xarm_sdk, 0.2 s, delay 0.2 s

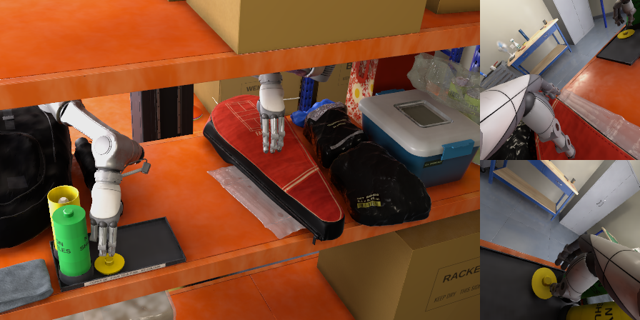R 773 -574 77, 0 -10 -99, 86 -50 5, 37, tips 14 24 134, 25 78 135, 7 77 135, -11 43 72. L 680 -64 186, 0 0 -100, -92 40 0, 104, tips 9 10 133, 25 -112 135, 6 -113 135, -11 -113 131. Base. Camera 1847 -939 1064, -69 47 -55, 53 84 5
right.set_servo_cartesian([773.3, -574.0, 77.1, 177.1, 5.0, 59.4])
right.set_gripper_position(307)
right.move_thumb(14.2, 23.9, 134.2)
right.move_index(25.4, 77.8, 135.4)
right.move_middle(6.9, 77.3, 135.2)
right.move_ring(-10.6, 43.2, 71.7)
left.set_servo_cartesian([679.6, -63.6, 186.1, 179.9, -0.1, -113.6])
left.set_gripper_position(850)
left.move_thumb(8.8, 10.0, 133.1)
left.move_index(24.9, -112.4, 134.9)
left.move_middle(6.5, -112.6, 135.3)
left.move_ring(-11.4, -113.2, 131.3)
base.move(0.0, 0.0, 0.0)

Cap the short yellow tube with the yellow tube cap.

right.set_servo_cartesian([772.5, -579.3, 64.2, 177.0, 5.0, 59.4])
right.set_gripper_position(308)
right.move_thumb(13.8, 23.8, 134.1)
right.move_index(25.4, 77.7, 135.8)
right.move_middle(6.6, 77.4, 135.4)
right.move_ring(-10.6, 43.2, 72.0)
left.set_servo_cartesian([679.5, -63.4, 186.6, 179.8, -0.1, -113.6])
left.move_thumb(8.8, 9.9, 133.1)
left.move_ring(-11.4, -113.3, 131.3)
base.move(0.2, 0.0, 0.0)
